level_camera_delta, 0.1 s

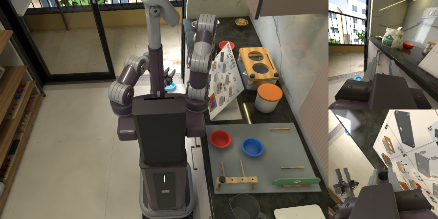R 229 1063 1255, 8 97 24, 92 2 -39, 28. L 2 1207 1359, 45 0 89, 89 0 -45, 36. Base. Camera 1260, -3 77 64, 100 4 0

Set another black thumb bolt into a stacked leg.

R500500499500500500490 L500500499 B504500500
